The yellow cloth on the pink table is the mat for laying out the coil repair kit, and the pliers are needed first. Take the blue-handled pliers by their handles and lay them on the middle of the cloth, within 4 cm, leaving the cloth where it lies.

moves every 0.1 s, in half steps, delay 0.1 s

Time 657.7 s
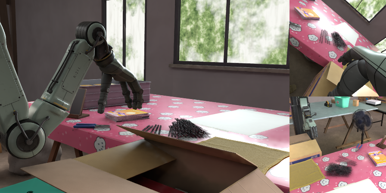C507 R478542509500600500567500574115t519487648i527625649m505626650r484626645e420553453

hold
Rm500498500
Ri497500500m500477498r500488501
Ri495500500m501448482r500451492
Ri493500499m502437455r502431465
Rm502456450r503443438
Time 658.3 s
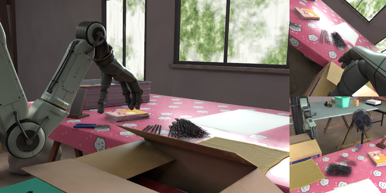C507 R478542509500600500567500574105t519487648i524625649m505597645r484605646e420553453

Rm502482466r504475446
Rr501495472
Rm500498492r500500492
Ri500501500m500500495
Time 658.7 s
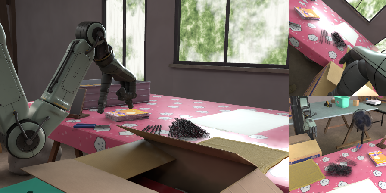C507 R478542509500600500567500574081t520487647i520621650m508553595r487549582e420553453

R494500512496496495500t500503501i500497500
R485500533489490488500t500507501i500493500m500500499
R476500555484484482500t500510501i500491500
R470502570482480476500t500511500i500491500
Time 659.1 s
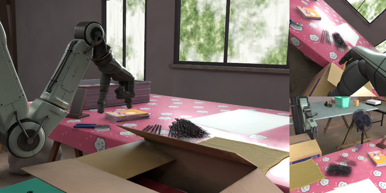C507 R477542512504600496565500576075t520490648i520616650m508553590r487549580e419553455

R465504578483478473500t500510500i500495500
R460504584483478473500t500510500i500495500
R458506591484476472500t500505500i500496500
R455510598486474471500t500501500i500499500
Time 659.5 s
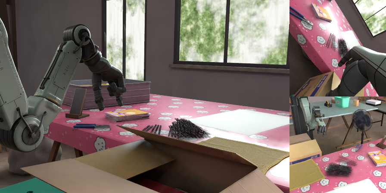C507 R470542528525596485552500585057t520504649i520608650m508552590r487549580e415552463

R452512600489474471500t500507500i500492500m500500498r500500498
R452512600490474473500t500501500i500499500m501500500r500499500
R454514599491474472500t500504500i500496500m500500499
R454518599493474470500t500498500i500503500m500500501r500500501
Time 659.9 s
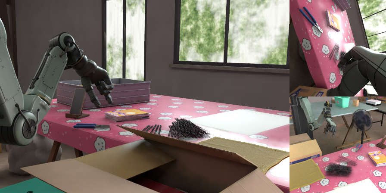C507 R461544550548586481535501594049t520510649i520601650m508552589r487548579e408551471

R453522597496472471500
R454522596496472471500
R455524598497474472500
R458526598500482480500
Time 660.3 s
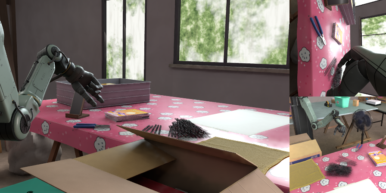C507 R451548572569571488516501599051t520508649i520604650m508552590r487548580e402549476

R460528597501490492500
R463532597
R464534596
R466538592504500505500
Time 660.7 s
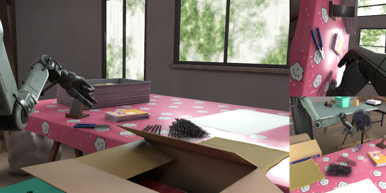C507 R442553594577564493507501600052t520508649i520604650m508552590r487548580e398544487

R471542586
R476546575503498508500
R482552566502498509500
R487556557503500508500
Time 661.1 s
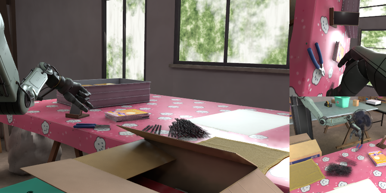C507 R435562612575565494507501600052t520508649i520604650m508552590r487548580e395534501

R495558544503500508500
R501558529503498508500
R507544512
R510528503
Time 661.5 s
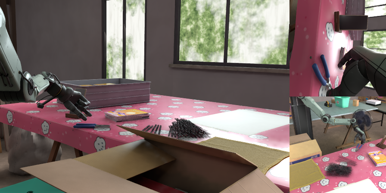C507 R432575623573568494507501600052t520508649i520604650m508552590r487548580e394526509

R507514500
hold
hold
hold
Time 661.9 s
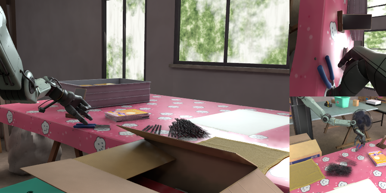C507 R433579623572569495507500600052t520508649i520604650m508552590r487548580e395526510

hold
hold
R500502500
R500508500
R500510500
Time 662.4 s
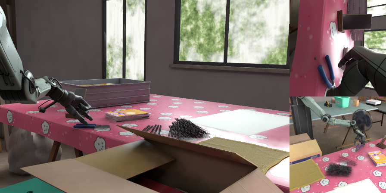C507 R433579623572569495507500600052t520508649i520604650m508552590r487548580e395526510

R500510500
R500510500
R500512500
R502512499
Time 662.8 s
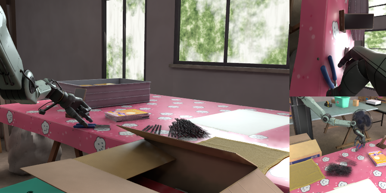C507 R433581623572569495507500600052t520508649i520604650m508552590r487548580e395525510

R502512499
R500510500
R498510501
R500510500
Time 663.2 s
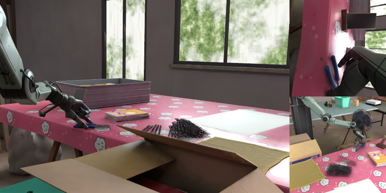C507 R433584623572569495507500600052t519508649i520604650m508552590r487548580e395525511

R502514499
R500500500
Ri501501500
Rt503500500
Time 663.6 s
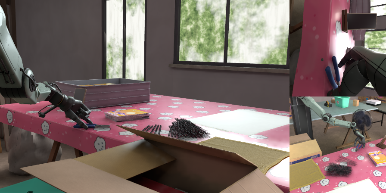C507 R433584623572569495507500600052t518507649i519604650m508552590r487548580e395524511

Rt502501500
Rt502501500
hold
R502502499t501503500i500497500
Rt501506500i500494500
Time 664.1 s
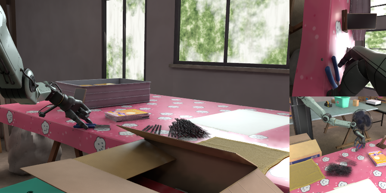C507 R433584623572569495507500600052t519507649i520605650m508552590r487548580e395524511

Rt501509500i500490500
Rt501511500i500489500
Rt501512500i500489500
Rt501511500i500489500
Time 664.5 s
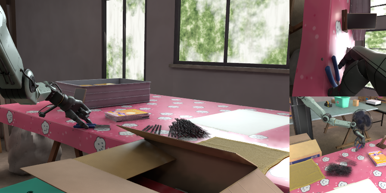C507 R433584623572569495507500600040t518515649i519596650m508552590r487548580e395525511

Rt501510500i501489500
Rt502500500i501499500
Rt502506499i502492498m500500498r500500498
Rt502514497i502485496m500499496r500500496
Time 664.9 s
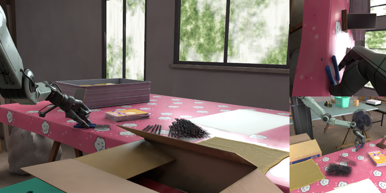C507 R433584623572569495507500600030t518521649i519589650m508552589r487548580e395525511

R500500500t502519497i502481496
R500496500m500500496r500500496
R500486500t503521496i503480496m500500496r500500497
R500464500m500500496r500500497
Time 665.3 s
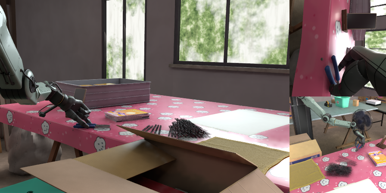C507 R433583623572569495507500600028t519523649i519587649m508552584r487548575e395525511

R500444500t501521496m500500496r500501497
R500432500
R500440500m500500496r500501497
R500466500
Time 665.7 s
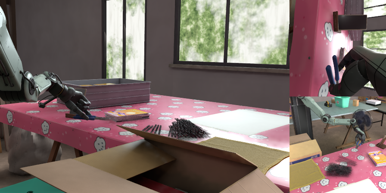C507 R433572623572569496506499600028t520523649i520586650m508552580r487549571e395526509

R500490500m500501497r500501497
hold
hold
R511482492500504500500m500501499r499501499
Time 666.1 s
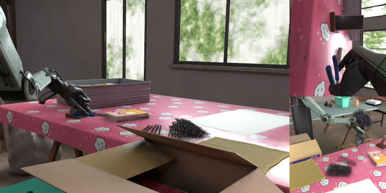C507 R433569623572569495507500600028t519523649i520586650m508553576r487551568e395526509

R524464485499506498500
R541456475499508496500
R554456465499508496500
R568458454499510496500
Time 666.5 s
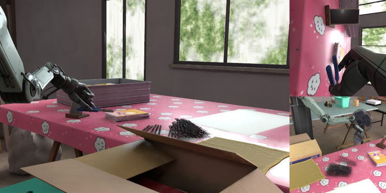C507 R440562619573568492511500599029t519523649i520586650m508554575r486551567e397528508

R579460449498512494500
R585466447498510494500
R587470446498510494500
R587476443499510496500
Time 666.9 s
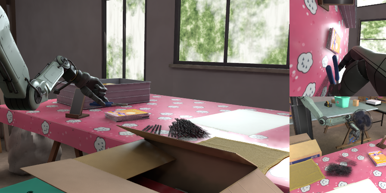C507 R457554607574566486518500598029t519523649i520586650m508554575r486551567e403532503

R588478445500510497500
R590482443499512498500
R590484443499512498500t500520496
R590486443499510498500
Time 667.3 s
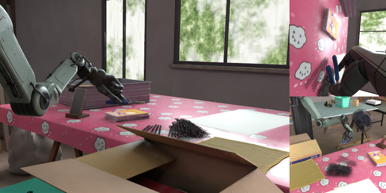C507 R477549595574565480526500597029t519523649i520586650m508554575r486551567e410536497

R590488443499510498500
R590488443500510500500
R590490443500510500500
R590492443499510498500
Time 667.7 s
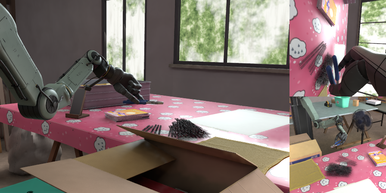C507 R497547582572565475533500594029t519523649i520586650m508554575r486551567e418537493

R590494443499510498500
R592494442500510500500
R590496443502510499500
R590498443500510497500
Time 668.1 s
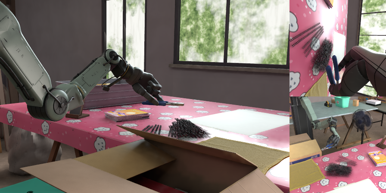C507 R517546569570565469540500592029t519523649i520586650m508554575r486551567e427537489

R589502442500510500500
R590504443500508500500
R590506443499508498500
R590508443500510500500
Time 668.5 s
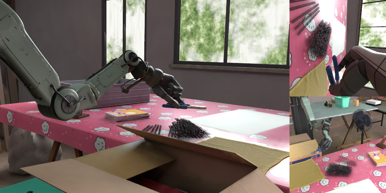C507 R538547556568564464546500589029t519523649i520586650m508554575r486551567e436536486

R587512443500510500500
R587520443502510499500
R587526446503508500500
R584536448502508503500
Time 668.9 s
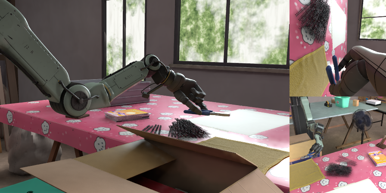C507 R557551543564565459553500585029t519523649i520586650m508554575r486551567e445532483

R578548450502510503500
R566566458504510502500
R552578469504508502500
R532584479502504503500
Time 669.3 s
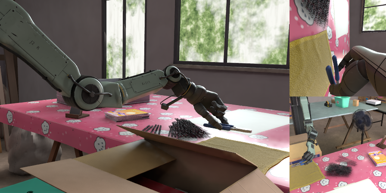C507 R573564533559568456560500580029t519523649i520586650m508554575r486551567e455527480

R517578490502502503500
R505564496
R500546500
R497532502
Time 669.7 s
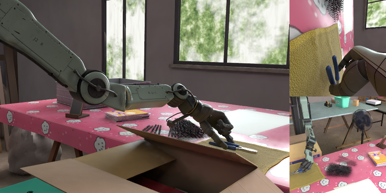C507 R577580530557569455561501579029t519523649i520586650m508554575r486551567e460522481

R500516503
hold
Rt503521496i503479495
hold
